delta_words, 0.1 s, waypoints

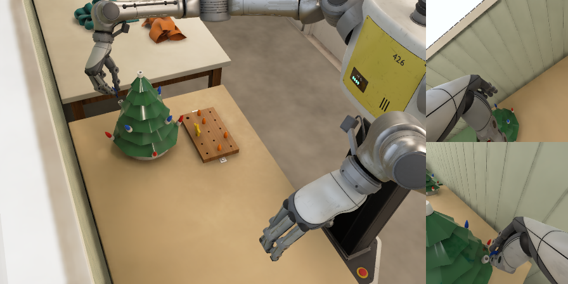R -271 864 976, 39 90 -18, -62 11 -78, 5, tips 16 37 134, 26 58 136, 6 59 135, -11 46 61. L 184 617 350, 0 100 0, 91 0 41, 104, tips 9 10 133, 25 -112 135, 6 -113 135, -11 -113 131. Base. Camera 1059, 4 75 66, 100 -6 0

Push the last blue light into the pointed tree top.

R right 0 tipaway 0 close 5t500509497i498494498m500497499r500500500 L near 1 B500500500
